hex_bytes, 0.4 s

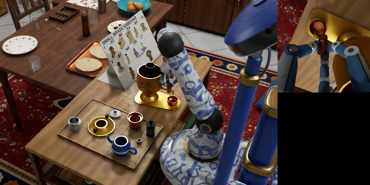R 156 1082 1317, 6 100 -4, -91 7 42, 4, tips 0 -13 146, 6 6 144, -6 6 144. Base. Camera 1209, 0 65 76, 100 0 0

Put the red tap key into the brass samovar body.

7FC7F57FF7FF80181DF1B80076B84287885E84279285E841800800800
